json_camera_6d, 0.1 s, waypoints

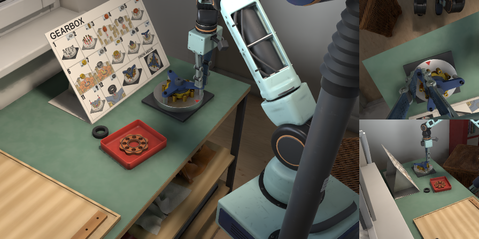R 70 -126 1444, -4 77 63, -62 48 -62, 15. Base. Camera 903, 4 -77 -63
{"arm": {"position": [0.070, -0.126, 1.444], "rotation": [0.780, 0.423, -0.461, -0.625, 0.475, -0.620], "gripper": 0.015}, "base": [0.000, 0.000, 0.000]}

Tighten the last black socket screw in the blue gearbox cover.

{"arm": {"position": [0.069, -0.126, 1.445], "rotation": [0.999, 0.040, 0.019, -0.010, 0.632, -0.775], "gripper": 0.015}, "base": [0.000, 0.000, 0.000]}
